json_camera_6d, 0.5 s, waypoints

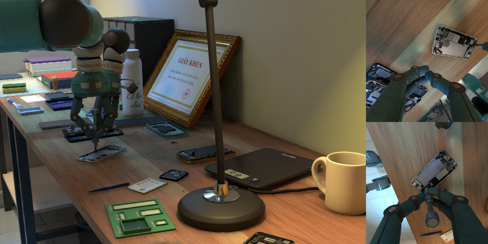R -216 22 1223, 2 97 24, 96 -9 26, 4, tips 0 -11 145, 12 11 146, -12 11 146. L -221 12 1366, -18 98 1, -34 -6 -94, 0, tips 0 4 145, 12 -4 146, -12 -5 146. Base. Camera 391, -2 -97 -25
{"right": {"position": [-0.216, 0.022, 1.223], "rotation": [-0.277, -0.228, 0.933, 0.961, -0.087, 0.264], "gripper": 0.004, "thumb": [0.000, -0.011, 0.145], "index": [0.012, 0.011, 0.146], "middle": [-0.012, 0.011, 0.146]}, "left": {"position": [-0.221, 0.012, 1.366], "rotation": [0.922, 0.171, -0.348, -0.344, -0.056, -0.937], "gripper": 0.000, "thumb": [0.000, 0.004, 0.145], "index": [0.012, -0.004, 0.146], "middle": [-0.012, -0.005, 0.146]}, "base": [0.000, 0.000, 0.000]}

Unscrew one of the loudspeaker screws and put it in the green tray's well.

{"right": {"position": [-0.215, 0.020, 1.224], "rotation": [0.691, -0.191, 0.698, 0.723, 0.152, -0.674], "gripper": 0.000, "thumb": [0.000, 0.009, 0.135], "index": [0.012, -0.005, 0.139], "middle": [-0.012, -0.007, 0.137]}, "left": {"position": [-0.221, 0.012, 1.366], "rotation": [0.922, 0.171, -0.348, -0.344, -0.055, -0.937], "gripper": 0.000, "thumb": [0.000, 0.002, 0.144], "index": [0.012, -0.001, 0.145], "middle": [-0.012, -0.004, 0.146]}, "base": [0.000, 0.000, 0.000]}
